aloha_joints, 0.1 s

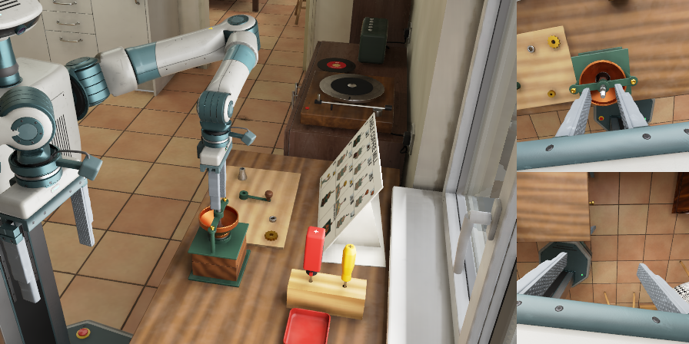R joints -16 129 35 116 -51 85 -139, 448 -358 461, 0 0 -100, 0 -100 0, 128. L joints 104 46 -104 130 -85 81 92, 460 198 226, 0 0 -100, 17 -99 0, 44. Torso joints 710. Base. Camera 987 -892 1080, -30 79 -54, 93 36 1
[1.822, 0.801, -1.819, 2.277, -1.482, 1.407, 1.614, 0.34, -0.283, 2.248, 0.602, 2.022, -0.891, 1.481, -2.417, 1.00, 0.710, 0.000, 0.000, 0.000]

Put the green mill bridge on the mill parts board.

[1.772, 0.795, -1.858, 2.278, -1.557, 1.370, 1.629, 0.34, -0.283, 2.247, 0.602, 2.026, -0.893, 1.479, -2.416, 1.00, 0.712, 0.000, 0.000, 0.000]
